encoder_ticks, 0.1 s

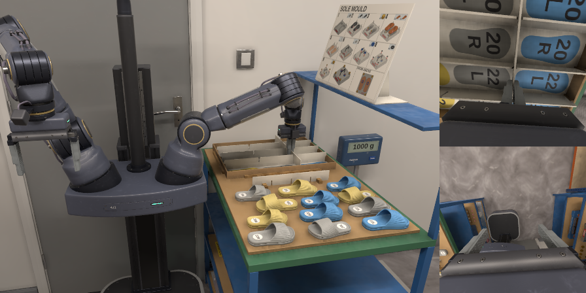R joints -11 12 9 94 -21 82 25, 411 -169 306, 0 0 -100, 0 -100 0, 110. L joints 80 46 -66 82 61 68 28, -157 644 56, 0 0 -100, -1 100 0, 2. Torso joints 527. Base. Camera 1205 80 642, -92 17 -36, 18 98 0
1918,2188,2153,3114,1811,2982,2333,110,2962,2577,1299,2980,2739,2827,2365,2,527,0,0,2048

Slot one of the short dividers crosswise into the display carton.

1917,2188,2153,3114,1811,2982,2333,110,2967,2587,1308,2981,2747,2816,2362,3,527,0,0,2048
